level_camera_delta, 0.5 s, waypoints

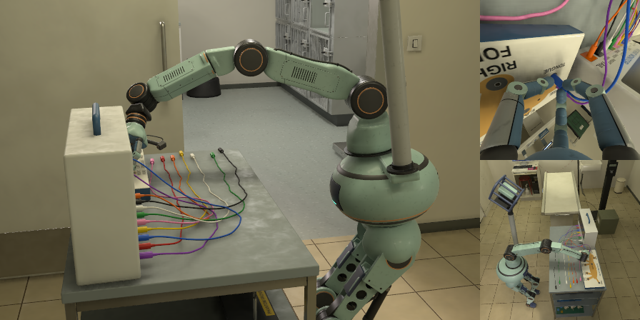R -336 550 1649, -14 67 -73, -16 -74 -65, 12, tips 0 -19 147, 9 8 146, -8 8 146. Base. Camera 621, 0 30 95, 100 1 0

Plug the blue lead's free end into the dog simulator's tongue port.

R500514502501500499489t500500500i491495496m508495495 B500500500
